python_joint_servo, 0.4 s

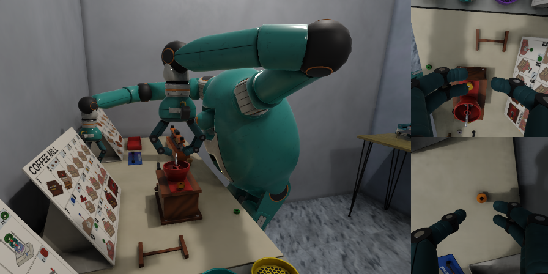R joints 98 44 -76 69 87 -81 60, 609 -148 93, 3 0 -100, 97 -24 3, 39, tips 0 -28 145, 12 27 146, -12 27 146. L joints 93 112 -60 135 -69 86 48, 327 341 252, 1 1 -100, 100 1 1, 28, tips 0 23 129, 12 -22 130, -12 -22 130. Torso joints 428. Base. Camera 427 915 442, -28 -93 -24, -96 28 2
right.servo_j([1.711, 0.774, -1.333, 1.205, 1.526, -1.420, 1.041])
right.gripper.move(0.039)
right.move_thumb(0.000, -0.028, 0.145)
right.move_index(0.012, 0.027, 0.146)
right.move_middle(-0.012, 0.027, 0.146)
left.servo_j([1.624, 1.959, -1.056, 2.360, -1.208, 1.504, 0.838])
left.gripper.move(0.028)
left.move_thumb(0.000, 0.023, 0.129)
left.move_index(0.012, -0.022, 0.130)
left.move_middle(-0.012, -0.022, 0.130)
torso.move(0.428)
base.move(0.000, 0.000, 0.000)

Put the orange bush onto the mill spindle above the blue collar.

right.servo_j([1.675, 0.746, -1.352, 1.150, 1.504, -1.368, 1.008])
right.gripper.move(0.038)
right.move_index(0.012, 0.028, 0.146)
right.move_middle(-0.012, 0.028, 0.146)
left.servo_j([1.623, 1.958, -1.057, 2.360, -1.209, 1.503, 0.838])
left.move_thumb(0.000, 0.023, 0.130)
left.move_index(0.012, -0.023, 0.130)
